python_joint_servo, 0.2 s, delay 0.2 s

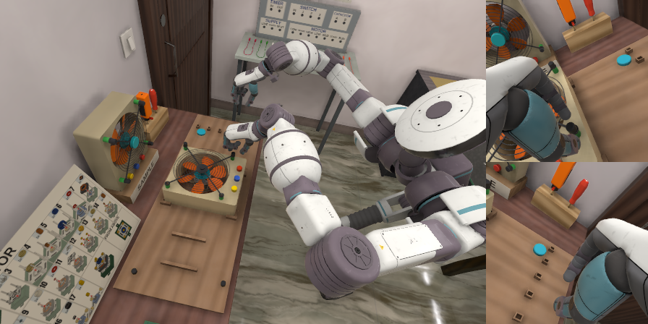R joints 152 88 -93 123 73 -87 53, 620 -490 1017, -1 -1 -100, 94 -35 0, 13, tips 22 34 153, 23 82 154, 9 54 93. L joints 139 13 -89 105 67 -73 79, 683 -244 975, -2 -13 -99, -94 35 -2, 14, tips 21 -34 153, 23 -82 155, 8 -55 92. Torso joints 267. Base. Camera 860 443 1697, -20 -64 -74, -98 17 11
right.servo_j([2.646, 1.537, -1.616, 2.140, 1.266, -1.517, 0.924])
right.gripper.move(0.013)
right.move_thumb(0.022, 0.034, 0.153)
right.move_index(0.023, 0.082, 0.154)
right.move_middle(0.009, 0.054, 0.093)
left.servo_j([2.430, 0.231, -1.551, 1.826, 1.177, -1.281, 1.373])
left.gripper.move(0.014)
left.move_thumb(0.021, -0.034, 0.153)
left.move_index(0.023, -0.082, 0.155)
left.move_middle(0.008, -0.055, 0.092)
torso.move(0.267)
base.move(0.000, 0.000, 0.000)

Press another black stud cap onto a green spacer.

right.servo_j([2.646, 1.537, -1.616, 2.140, 1.265, -1.516, 0.923])
right.move_index(0.023, 0.081, 0.154)
left.servo_j([2.429, 0.246, -1.548, 1.863, 1.182, -1.289, 1.396])
left.move_thumb(0.022, -0.034, 0.153)
left.move_middle(0.008, -0.055, 0.093)
